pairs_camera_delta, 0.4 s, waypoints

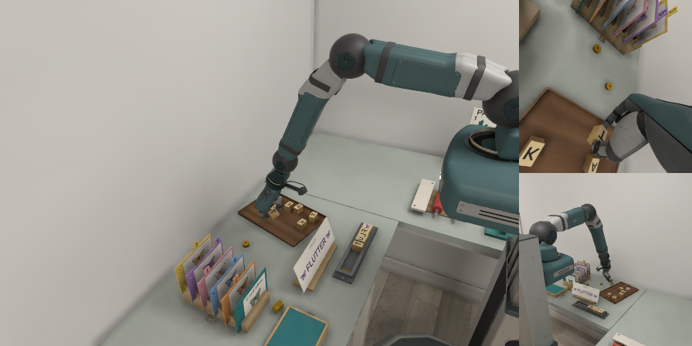R 46 131 1223, 27 45 85, -82 57 -4, 13, tips 15 27 124, 15 67 125, 7 43 65. Camera 847, -6 -84 -54

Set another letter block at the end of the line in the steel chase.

position x=+15 y=+8 z=-19 rotation rx=-2.8 ry=-22.1 rz=-38.7 grip=-13 thumb thumb_x=+1 thumb_y=+9 thumb_z=-3 index index_x=+1 index_y=-10 index_z=-2 middle middle_x=+0 middle_y=+1 middle_z=-2
